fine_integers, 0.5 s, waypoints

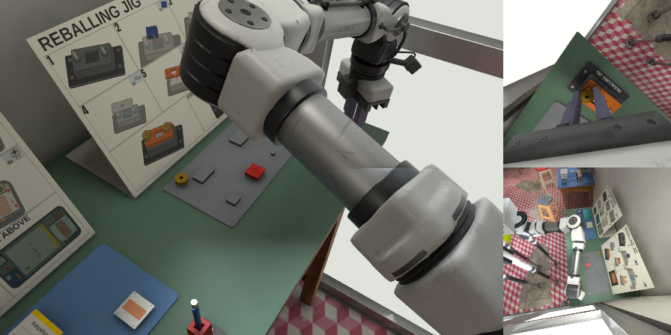R 494 -448 49, 1 0 -100, -75 66 -1, 23. Base. Camera 397 197 546, 31 -62 -72, -88 -48 3
49357,-44750,4939,-12958,28550,-74,2277,0,0,0

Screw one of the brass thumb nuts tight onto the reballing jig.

49343,-44695,4938,-4815,31000,-102,1657,0,2,0
